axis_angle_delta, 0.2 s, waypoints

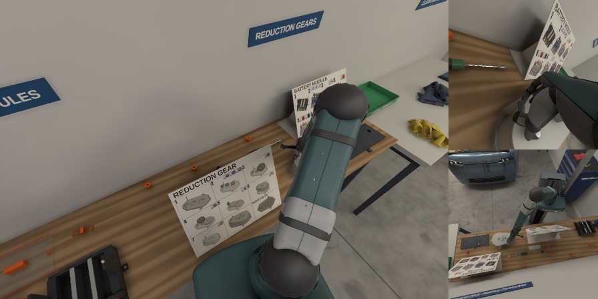R 507 -371 74, 2 -1 -100, 75 -66 2, 3, tips 19 33 106, 19 59 108, 7 43 71. Base. Head -17 50. Camera 14 150 853, 62 -19 -76, -29 -96 0

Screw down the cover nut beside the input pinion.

position: 0.0 0.0 0.1; gripper: 0.2; thumb: -0.9 0.1 0.1; index: 0.8 -0.2 0.1; middle: 0.0 0.0 -0.1
base: 0.0 0.0 0.0
